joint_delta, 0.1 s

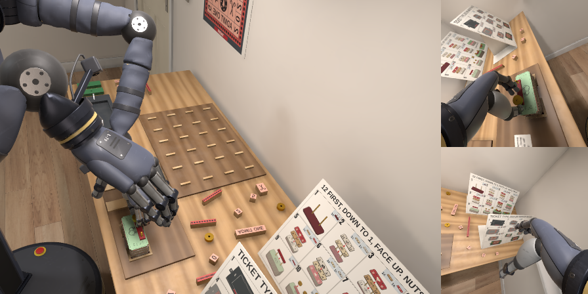R joints 72 44 -49 108 54 -98 47, 572 -216 466, 0 0 -100, 100 0 0, 96, tips 15 -12 123, 21 106 124, 4 106 125, -13 107 122, -28 104 102. L joints 81 20 -139 99 3 -34 106, 457 41 78, 1 -2 -100, -77 64 -2, 31, tips 15 -24 124, 24 -70 125, 6 -69 125, -10 -41 63, -22 -39 59. Torso joints 850. Base. Camera 730 -554 882, -8 77 -64, 98 18 10

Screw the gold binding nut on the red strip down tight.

R498502500500500502499500t500500500 L393516639516607250517501t501500500m500500500r499500501l500500500 T501 B500500500
